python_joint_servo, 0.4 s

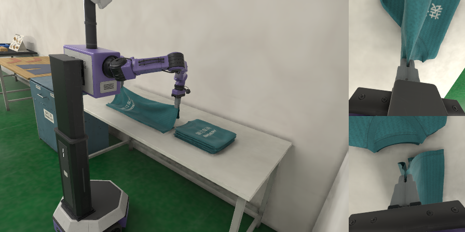R joints 116 53 44 100 -54 -78 -34, 502 -304 162, -4 0 -100, -100 -4 4, 4. L joints 76 65 95 105 -64 -103 -16, 480 303 161, -4 0 -100, -100 -4 4, 3. Torso joints 829. Base. Camera -655 -1222 696, 72 58 -38, 65 -75 9
right.servo_j([2.033, 0.926, 0.768, 1.737, -0.939, -1.359, -0.589])
right.gripper.move(0.004)
left.servo_j([1.328, 1.133, 1.650, 1.833, -1.118, -1.800, -0.272])
left.gripper.move(0.003)
torso.move(0.829)
base.move(0.000, 0.000, 0.000)

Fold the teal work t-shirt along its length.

right.servo_j([1.893, 0.804, 0.800, 1.540, -0.904, -1.302, -0.686])
right.gripper.move(0.003)
left.servo_j([1.290, 1.018, 1.629, 1.646, -1.164, -1.732, -0.371])
left.gripper.move(0.002)
base.move(0.000, 0.000, 0.001)
